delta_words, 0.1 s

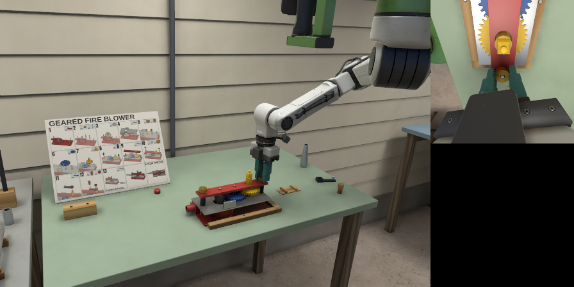R 186 501 1082, 0 100 0, -62 0 78, 25. Base. Camera 609, 1 33 94, 100 -4 0

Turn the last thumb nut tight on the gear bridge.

R right 0 cw 19 close 10 B500500500
